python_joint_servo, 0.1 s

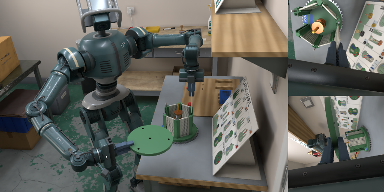R joints 67 55 -87 65 3 65 -21, 565 -239 185, 27 96 -2, -1 -2 -100, 12. L joints 97 35 -87 87 -85 97 3, 511 166 234, 0 0 -100, 76 65 0, 3. Torso joints 444. Base. Camera 1310 -680 905, -71 50 -50, 62 78 -8
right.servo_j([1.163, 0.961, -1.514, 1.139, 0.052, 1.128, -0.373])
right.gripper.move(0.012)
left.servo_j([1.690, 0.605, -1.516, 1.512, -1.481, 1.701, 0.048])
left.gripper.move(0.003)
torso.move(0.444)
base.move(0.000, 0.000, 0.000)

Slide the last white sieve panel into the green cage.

right.servo_j([1.159, 0.961, -1.510, 1.137, 0.059, 1.133, -0.378])
right.gripper.move(0.000)
left.servo_j([1.667, 0.612, -1.524, 1.525, -1.498, 1.678, 0.052])
left.gripper.move(0.000)
